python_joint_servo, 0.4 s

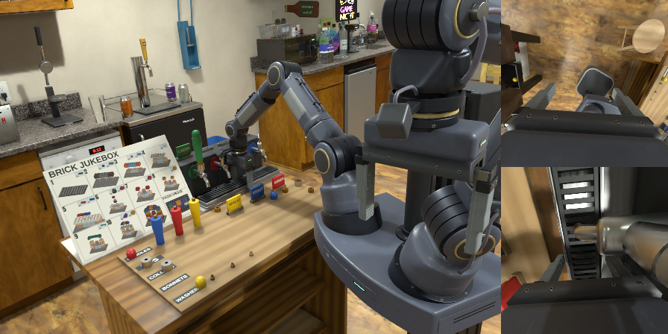R joints 85 37 16 76 -20 50 -85, 185 -697 24, 0 0 -100, 37 -93 0, 78. L joints -18 -5 -21 79 -22 104 17, 331 369 429, 0 0 -100, 42 -91 0, 110. Torso joints 514. Base. Camera 631 677 674, -31 -87 -38, -93 36 -8
right.servo_j([1.484, 0.645, 0.278, 1.334, -0.346, 0.865, -1.482])
right.gripper.move(0.078)
left.servo_j([-0.318, -0.092, -0.366, 1.381, -0.391, 1.813, 0.290])
left.gripper.move(0.110)
torso.move(0.514)
base.move(0.000, 0.000, 0.000)

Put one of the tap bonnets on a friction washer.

right.servo_j([1.490, 0.629, 0.285, 1.339, -0.338, 0.878, -1.488])
right.gripper.move(0.080)
